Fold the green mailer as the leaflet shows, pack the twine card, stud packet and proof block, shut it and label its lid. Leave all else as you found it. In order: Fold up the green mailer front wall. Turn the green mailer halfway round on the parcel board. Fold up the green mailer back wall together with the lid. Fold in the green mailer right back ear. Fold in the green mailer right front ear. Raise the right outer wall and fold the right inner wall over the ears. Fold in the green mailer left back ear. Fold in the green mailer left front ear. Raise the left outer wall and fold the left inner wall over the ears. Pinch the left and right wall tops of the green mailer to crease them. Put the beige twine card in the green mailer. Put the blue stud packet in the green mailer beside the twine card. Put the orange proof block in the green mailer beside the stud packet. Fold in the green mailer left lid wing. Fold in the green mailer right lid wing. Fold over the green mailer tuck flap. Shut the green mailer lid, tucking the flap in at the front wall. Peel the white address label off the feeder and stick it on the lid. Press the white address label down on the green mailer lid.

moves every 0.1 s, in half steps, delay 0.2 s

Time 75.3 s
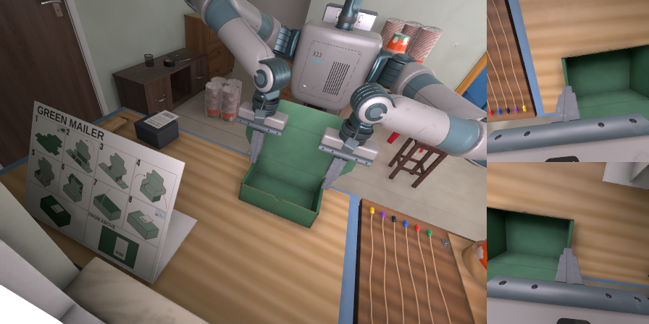C542 R524616380500600500408500539000e476518443 L577616358500600500408500539000e660562356

R343494547503508497528e419524590 L638472434503556518500
R347494565503508497500e423520599 L647470458501560517500
R356496585504508499500e429516608 L650470488500562519500
R374496609504506499500e421536624 L649470528498562518500
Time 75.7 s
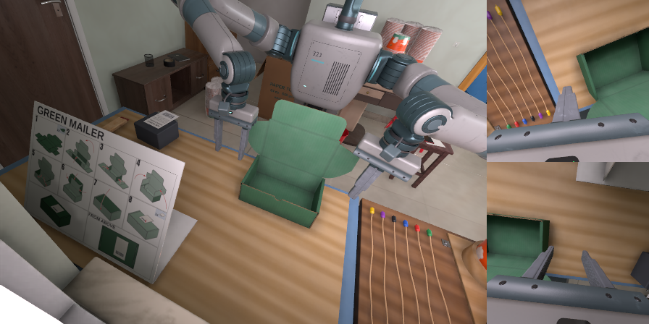C542 R502615385502600501409501542068e465521455 L596612347492600503422492561000e680563358

R387498626504506499500e424544635 L644470562498560518500
R399498640504508499500 L637470585497558518500
R406500645504508499500e441550647 L626472592499552516500
R410498646504508499500e448562651 L589480570498538512500
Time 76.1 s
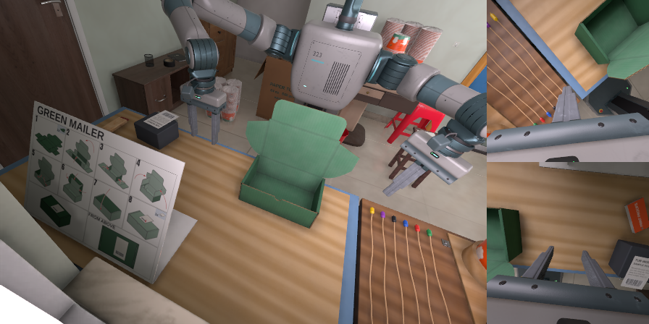C542 R481615403503600503411501545068e452525475 L620607351483598506448485584000e706563369

R412500646504506499500e460562653 L549490543
R410500648504506499500
R408502647506506500500
R410500648507508498500
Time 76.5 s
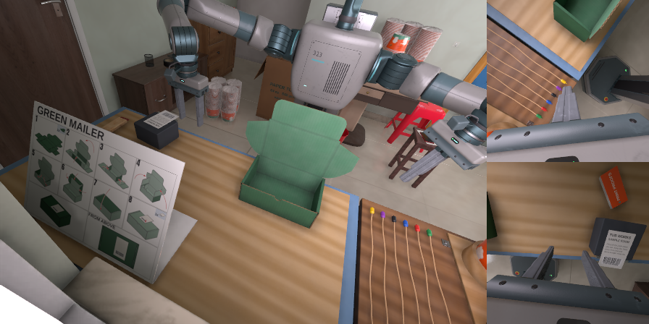C542 R466614426504600505413501549068e443534502 L634604361478597509467484593000e725562381

R414498647507508498500
R414498647505508497500
R412498646504506499500
R412500648504506499500
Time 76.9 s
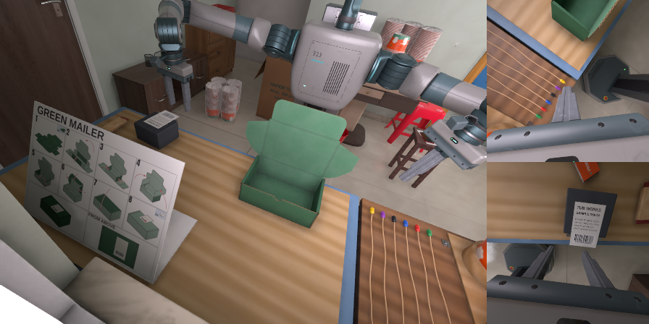C542 R452615450506600507415501553068e441545528 L634604362478597510468483593000e726562382

R413508643506506500500
R428540624506506500500
R445568596
R467564559
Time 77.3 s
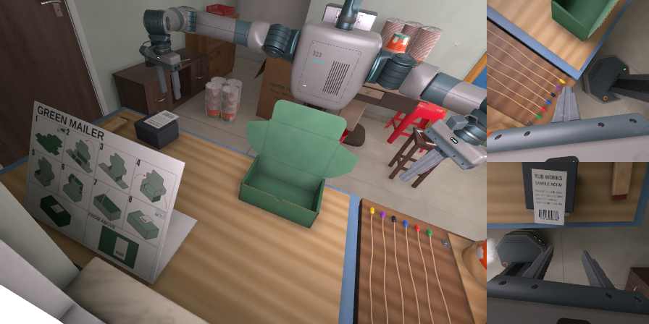C542 R438615474507599508417501556068e446559549 L633604362478597510468483593000e726563382

R482538530
hold
hold
hold
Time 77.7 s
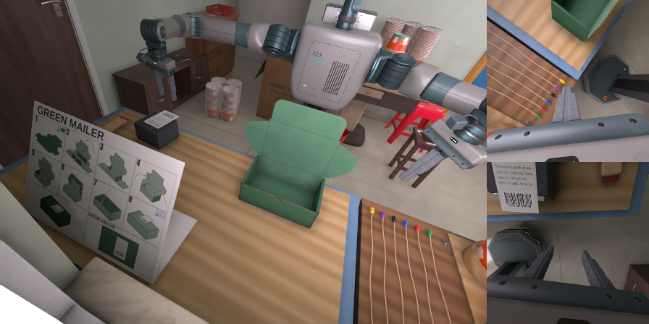C542 R432625483507599510418500557068e450566558 L633604362478597510467483593000e726563382

hold
R502498501500502500500
L502498501
L503500499
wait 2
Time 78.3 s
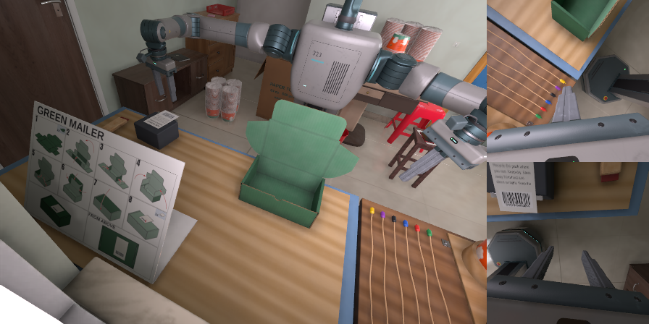C542 R432625483507599510418500557068e450566558 L633604362478597510468483593000e725563382

hold
B500499501
B501493505
B503481513
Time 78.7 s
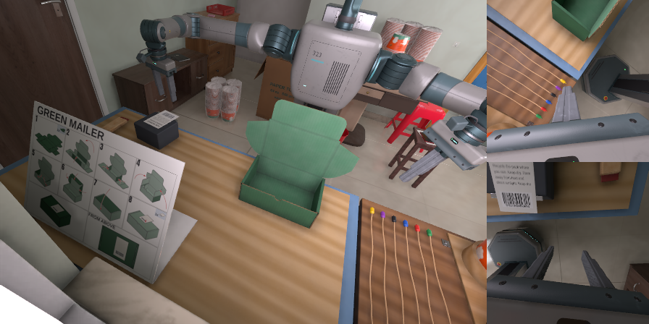C542 R432625483507599510418500557068e450566558 L634604361478597510467483593000e725563382

B506468522
B509456529
B511447535
B512441539
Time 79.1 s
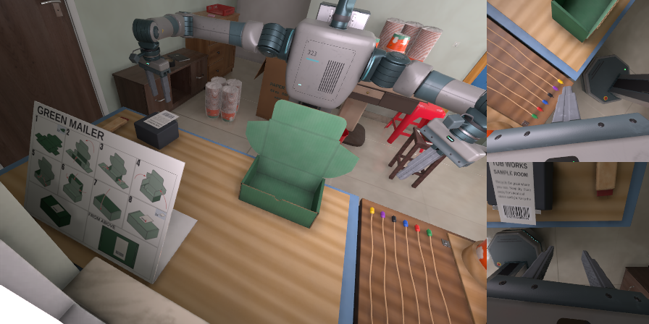C542 R424624477506599510415500553068e441566554 L632605365477597509463483591000e723563388

B513440542
B513441541
B511445538
B510451534
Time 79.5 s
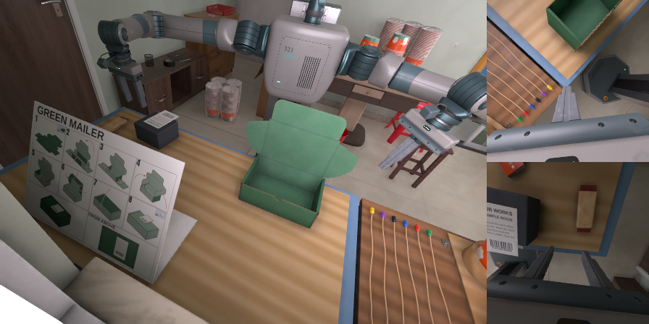C542 R402625460506599511410500543068e411566539 L622604374477597506452484586000e711563406

B508461527
B505473519
B502486510
hold
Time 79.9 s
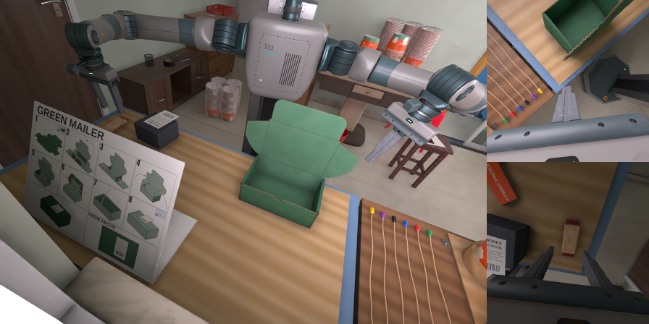C542 R387625445505599512406500535068e387566523 L613604379477597504445484582000e699563422

hold
R501498503
hold
hold
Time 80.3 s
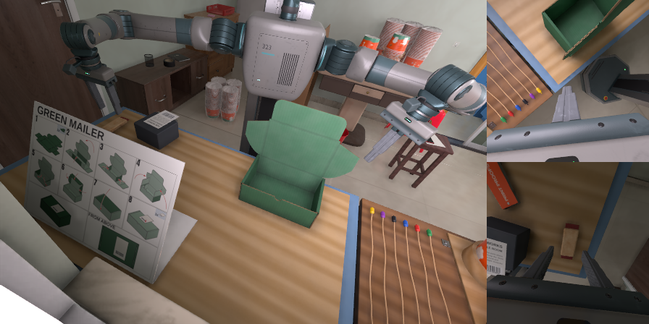C542 R387624444504599512406500533068e384566521 L614605380476597503444483581000e697563425

hold
hold
hold
R501532504
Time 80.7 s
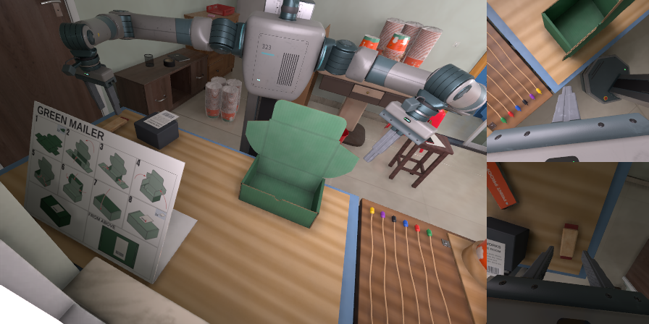C542 R386625444504599512406500534068e384566521 L613604380476597503444483581000e697563424

R500566506
R500586506
R501582504
R501564503
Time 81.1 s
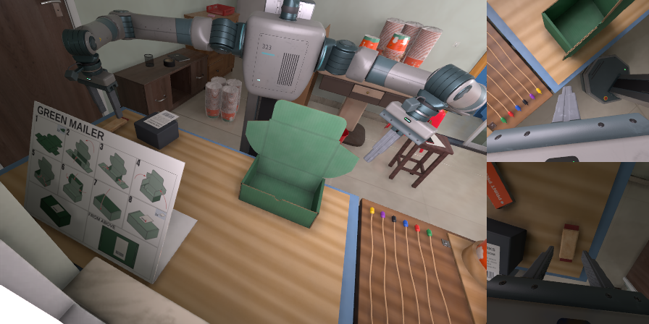C542 R386631444504599512406500533068e384567521 L614604380476597503444483581000e697563424

R501546503
R501526503
R501512503
hold
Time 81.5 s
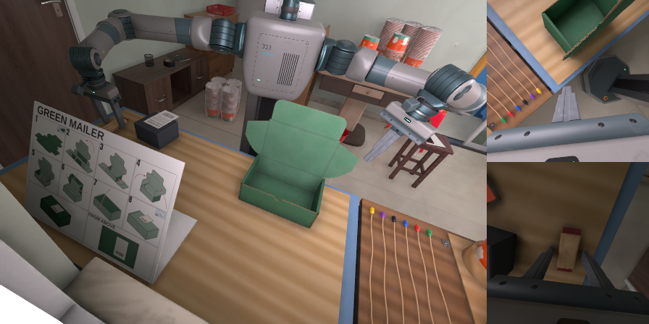C542 R386642445504599512406500533068e384567521 L613604380476597503444483581000e697563424

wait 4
R502496501
hold
R504496499
hold
R502498501
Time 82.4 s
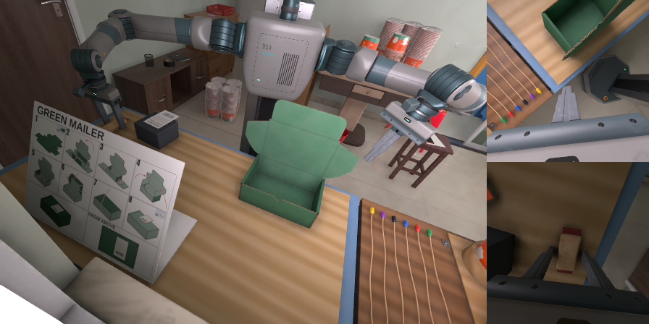C542 R386643445504599512406500533068e384567521 L614604380476597503444483581000e697563424

hold
hold
R501498503499500502475
hold
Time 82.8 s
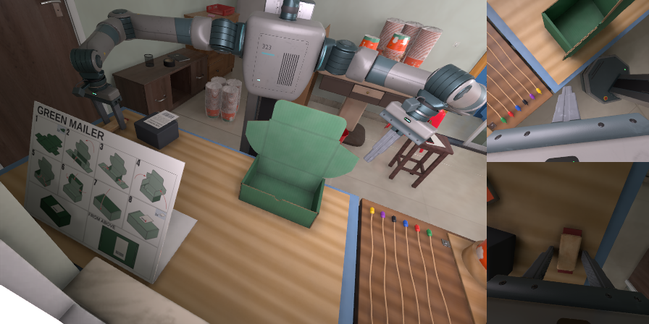C542 R387643444504599512406500533068e384567521 L614604380476597503444483581000e697563424

hold
hold
hold
hold
hold
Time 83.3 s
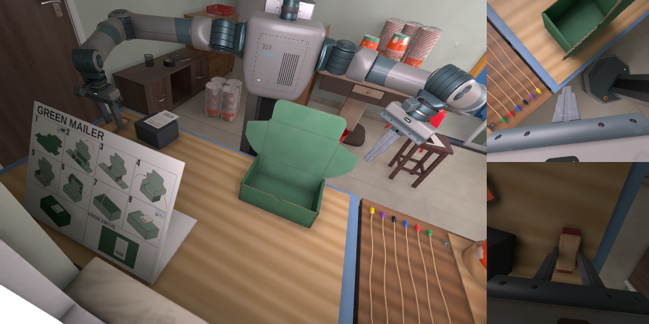C542 R387643445504599512406499533045e384567521 L614604380476597503444483581000e697563424

hold
R500480500
R500450500
R502410501
R504376501
R524366489
R558378468
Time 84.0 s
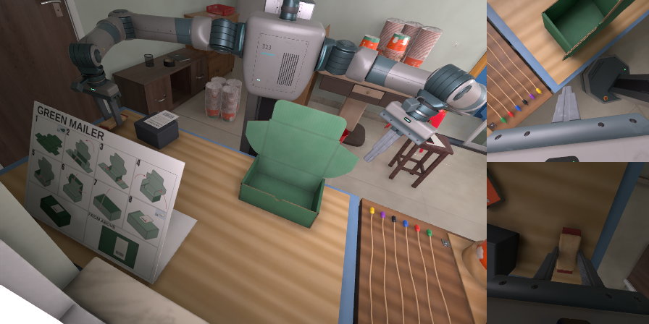C542 R387637444503599511406499533045e384567522 L613604380476597503444483581000e697563424

R597412445
R626448426501502498500
R643476417
R651492413501502498500e503430371
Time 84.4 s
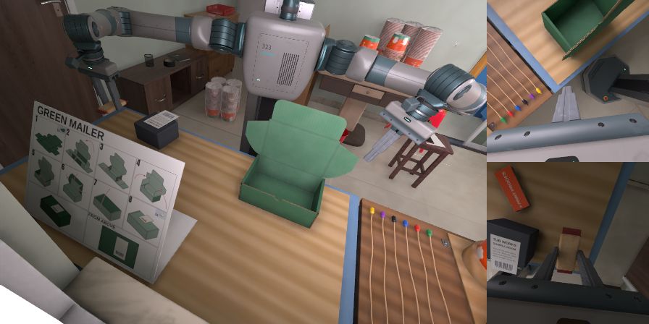C542 R394617440503599511406499533045e383562516 L613604380476597503444483581000e697563424

R653498414e511430359
R653498412500502500500e522426350
R653498412
R653500412
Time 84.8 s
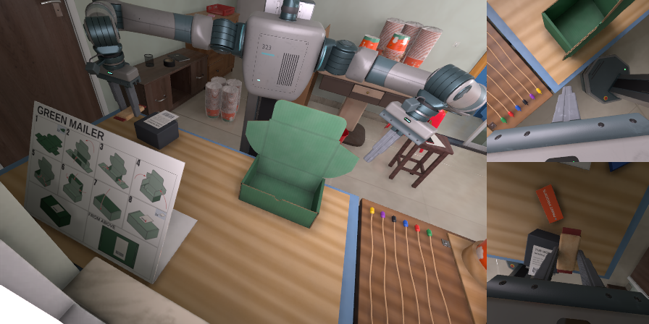C542 R417614426503599512406499534045e382552496 L614605380476597503444483581000e697563424

R653500412499502497500
R656500411e567450339
R654500410499502497500e579456340
R654500410499502497500e591460344
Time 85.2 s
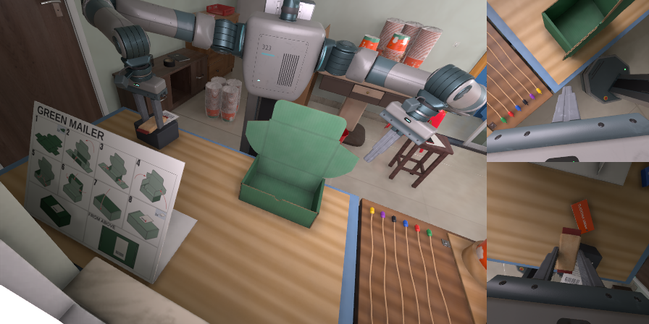C542 R441614411503599512406498535045e388541471 L614605380476597503444483581000e697563424

R654500410e602470350
R654500410499502497500e609476358
R654500410
R654500410
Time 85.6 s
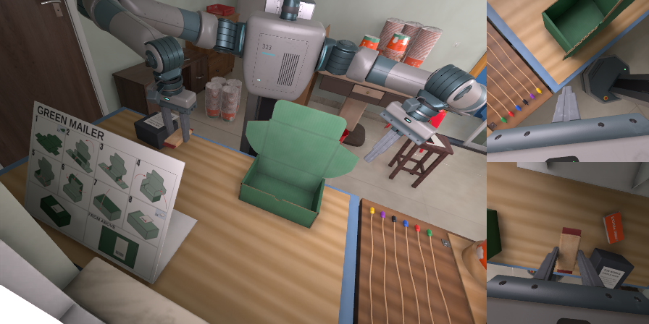C542 R466614396503599512407499536045e402534445 L614605380476597503444483581000e697562424

R657500415498502499500
R661500427
R666502445e639496405
R671502468496502499500e638494420
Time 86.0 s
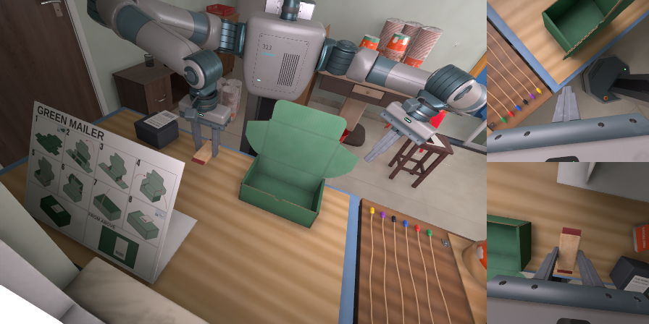C542 R490614381504599512407499536045e421532424 L614605380476597503444483581000e697563424

R673504489e637498430
R673504508e638496441
R644502516499502497500
R592502514
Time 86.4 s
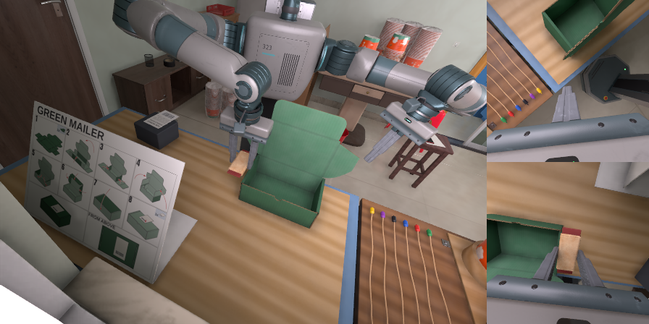C542 R518615374503599512407499537045e444531409 L614605380476597503444483581000e697563425

hold
hold
R499498502
hold
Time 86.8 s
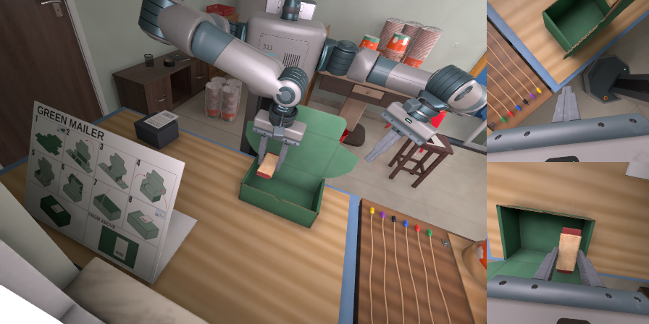C542 R537616376504599512408499538045e458530404 L614605380476597503444483581000e697562424

hold
hold
hold
R495498503
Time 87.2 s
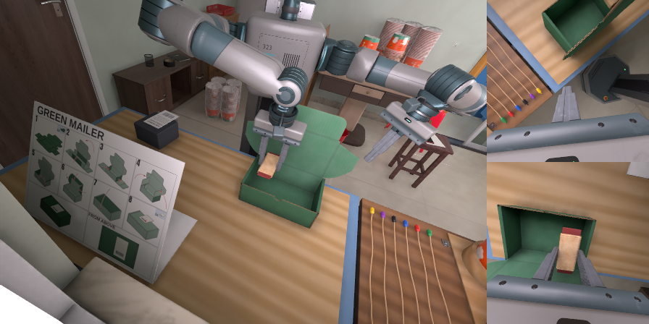C542 R537616375504599511408500538045e458530404 L614605380476597503444483581000e697562424

hold
hold
hold
hold
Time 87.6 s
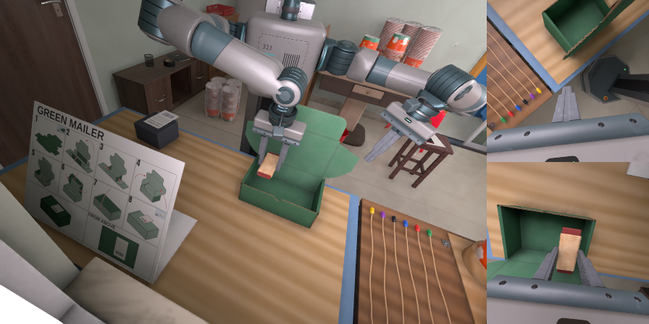C542 R536616376505599511408500538045e458530404 L614605380476597503444483581000e697562424

R499530502
R499562502
R499590504
R499598502
R499594502
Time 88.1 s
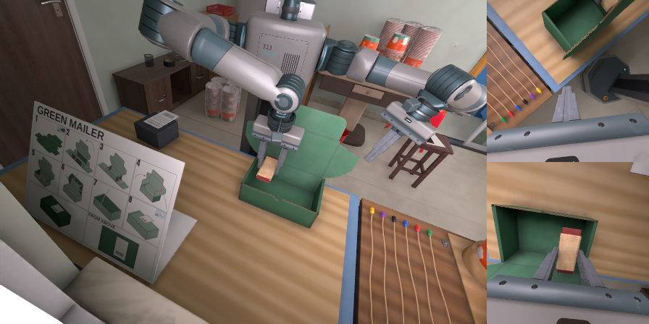C542 R536621375504599511408500538045e458533403 L614605380476597503444483581000e697562424

R499586504
R499568504
R499550504
R499528502
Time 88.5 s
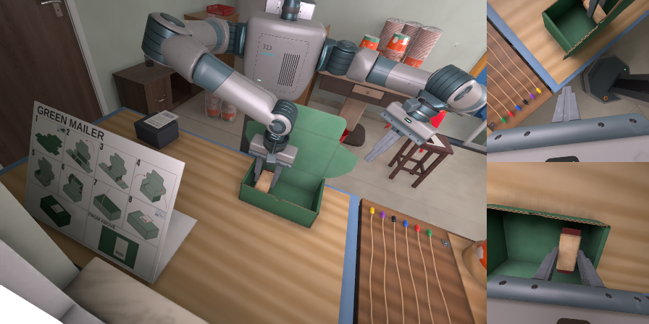C542 R537637376504599512408500538045e459542401 L614605380476597503444483581000e697562424

hold
hold
hold
hold
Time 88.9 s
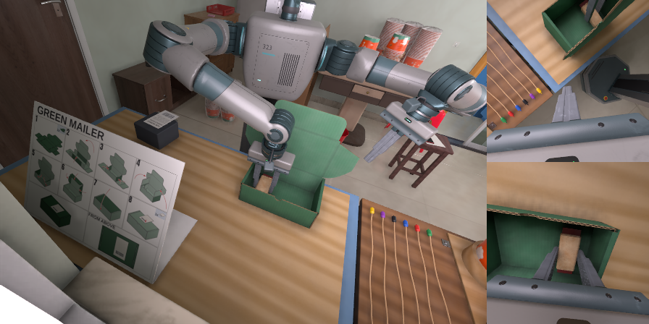C542 R537642376505599511408500538045e460546400 L614605380476597503444483581000e697562424

R499498504500502500508
hold
hold
hold
hold
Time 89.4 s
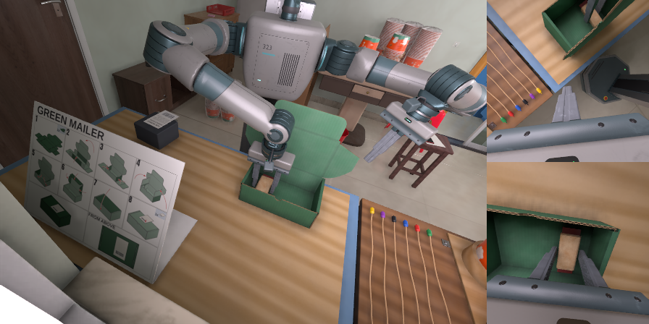C542 R537642376505599511408500539053e460546400 L614605380476597503444483581000e697562424

hold
R497478501
R497440501
R497402501
R497378501
R476384511500504500500
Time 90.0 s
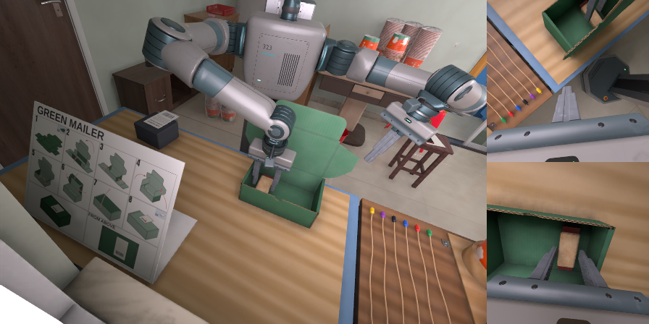C542 R537637376505599511408500539053e459544400 L614605380476597503444483581000e697562424

R436406524500510500500e438438537
R392436537499518502500
R358464546497522501500
R343482552497526501500
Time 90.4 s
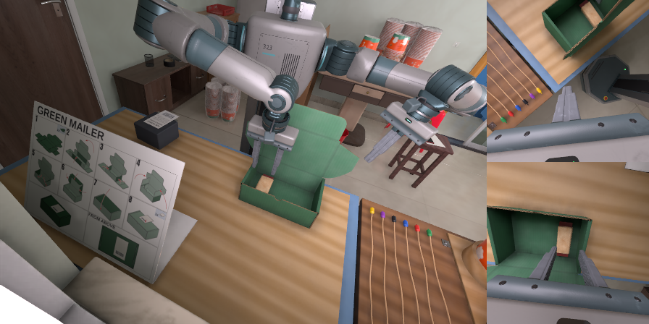C542 R531620377505599511409500542053e455533404 L614605380476597503444483581000e697562424

R336492554499526502500
R336494555499528502500
R334496555499528504500e368502605
R334496555499528504500e374506615
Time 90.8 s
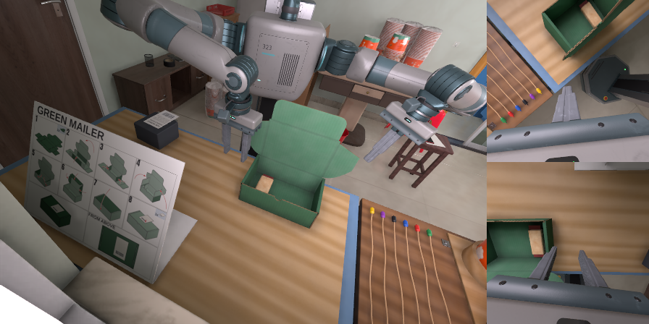C542 R506616385506599508416500554053e432529417 L614605380476597503444483581000e697563424

R334496555499526504500e379512624
R336496555499526502500e388520630
R334496555499528502500e396526637
R336496555499528502500
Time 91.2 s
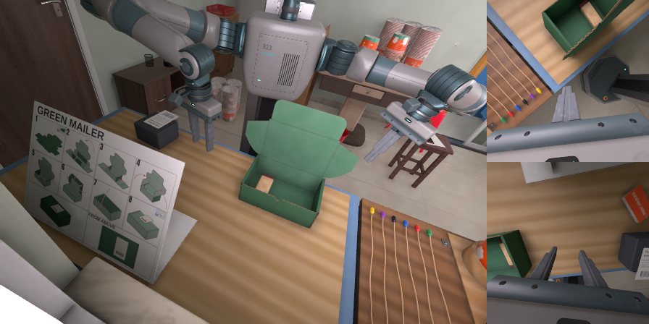C542 R480616394506600506426500567053e411529436 L614605380476597503444483581000e697563425

R336496555499528504500
R335496553499526504500
R333498552499528504500e440548638
R333498546499528504500e454546628
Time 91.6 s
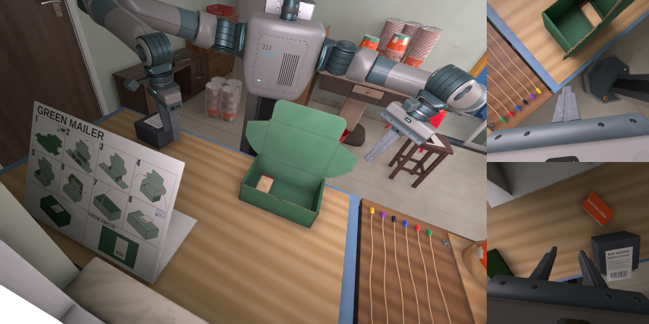C542 R453615403506600504437500578053e394535460 L614605380476597503444483581000e697563425

R331500537499528502500
R330504522499528502500
R328506507500528500500
R328510492503528499500
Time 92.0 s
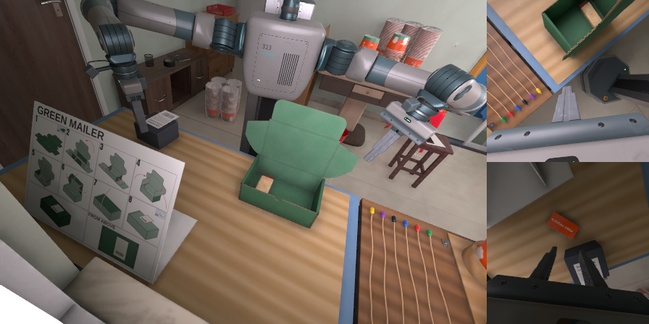C542 R426615410506600503450501587053e385543482 L614605380476597503444483581000e697563425

R331512478503528499500
R334516462503528497500e503496476
R337518453503526497500e509484452
R349520434503524497500
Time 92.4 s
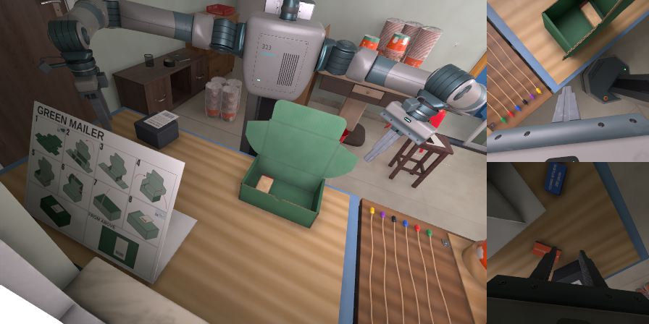C542 R398617409509600503464501593053e383549492 L614604380476597503444483581000e697563424

R369522409501520498500
R398524384500516500500
R433524366
R463522365
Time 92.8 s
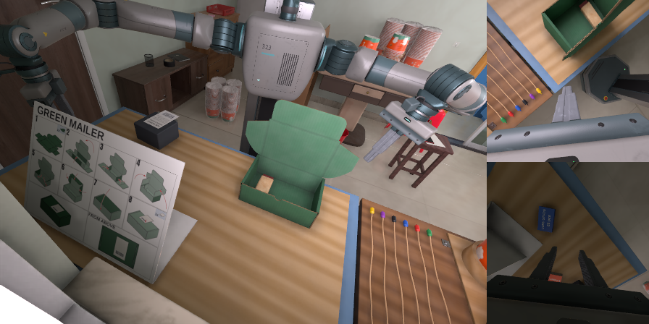C542 R375621398513599503477500597053e385547481 L613604380476597503444484581000e697563424

R485514401
hold
R503500478
hold
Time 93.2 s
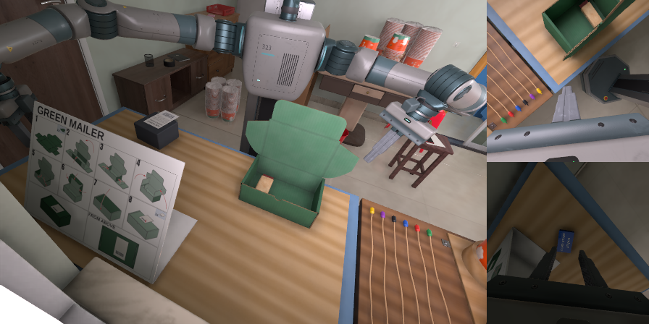C542 R367625379513599504480499598053e393548456 L614605380476597504444483581000e697563424

hold
hold
hold
hold
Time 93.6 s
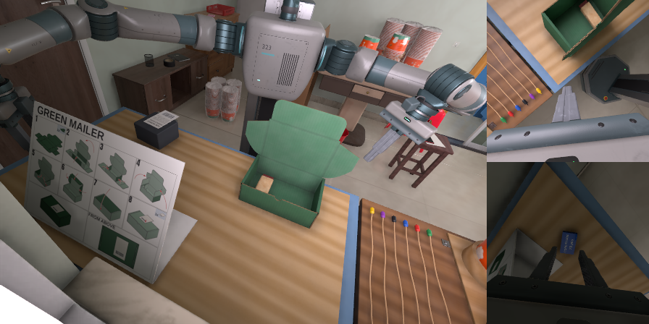C542 R368625378512599503480500598053e394548454 L614604380476597503444483581000e697563425

R504498499
hold
hold
R503532503500500500514
R505564506
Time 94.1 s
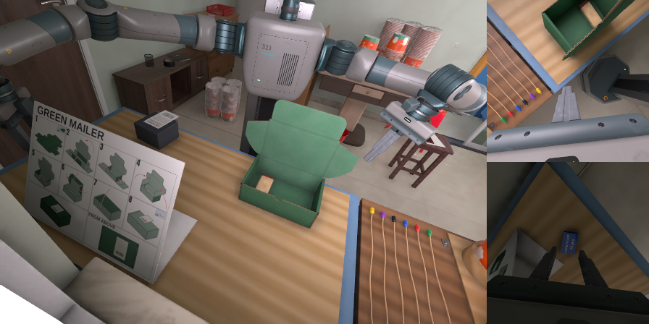C542 R368625377512599503480500598053e394548453 L614604380476597503444483581000e697563425

R502584507
R503580505
R501564504
R501546503
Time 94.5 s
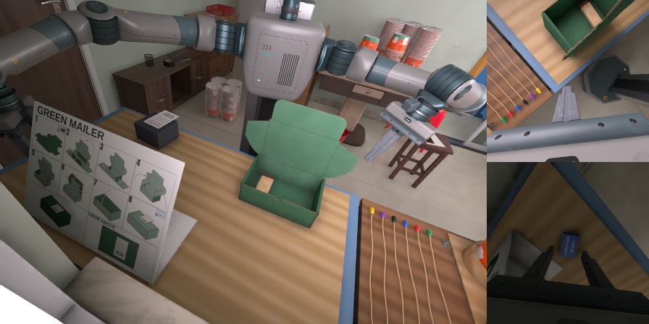C542 R368633378512599503480500598067e394552453 L614605380476597503444483581000e697563425

R501526503
R501512503
hold
hold
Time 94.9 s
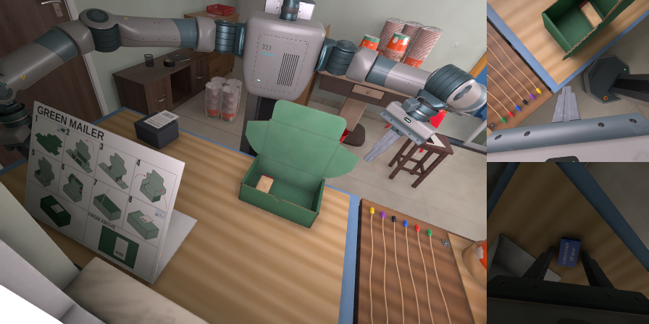C542 R368642378512599503480500598067e394556452 L614604380476597503444483581000e697563425

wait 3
R501496503
hold
R501496504
hold
hold
